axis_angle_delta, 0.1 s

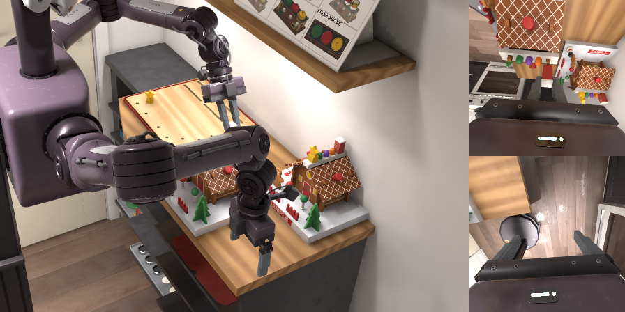R 363 -401 192, 0 0 -100, 0 -100 0, 110. L 544 15 222, 4 -50 -86, 100 7 0, 21. Base. Camera -181 -1216 1169, 42 69 -59, 88 -48 6

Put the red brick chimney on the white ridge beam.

right position: 0.0 0.0 0.0
left position: 0.1 0.1 -0.5; rotation: 0.72 0.41 -0.56 0.1; gripper: 0.0
base: 0.0 0.0 0.0
